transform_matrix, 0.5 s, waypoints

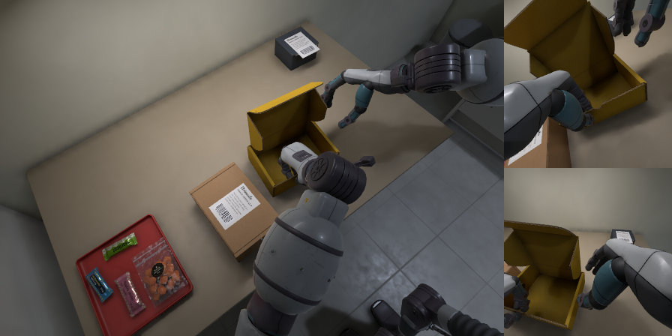R 680 -124 148, 7 50 -86, 98 -19 -3, 61, tips 22 17 153, 30 99 155, 6 99 155. L 623 59 71, 1 -1 -100, -100 8 -1, 1, tips 20 -44 153, 28 -65 155, 5 -67 155. Base. Camera 413 335 776, 38 -24 -89, -61 -79 -4
right matrix: 0.178 0.982 0.068 0.680 0.845 -0.188 0.500 -0.124 0.504 -0.031 -0.863 0.148; gripper: 0.061; thumb: 0.022 0.017 0.153; index: 0.030 0.099 0.155; middle: 0.006 0.099 0.155
left matrix: -0.080 -0.997 0.014 0.623 -0.997 0.080 -0.010 0.059 0.008 -0.015 -1.000 0.071; gripper: 0.001; thumb: 0.020 -0.044 0.153; index: 0.028 -0.065 0.155; middle: 0.005 -0.067 0.155
base: 0.000 0.000 0.000

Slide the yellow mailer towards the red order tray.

right thumb: 0.022 0.018 0.153; index: 0.030 0.098 0.155; middle: 0.006 0.098 0.155
left matrix: -0.080 -0.997 0.014 0.623 -0.997 0.080 -0.009 0.059 0.008 -0.015 -1.000 0.070; gripper: 0.027; thumb: 0.021 -0.032 0.153; index: 0.029 -0.082 0.155; middle: 0.005 -0.081 0.155
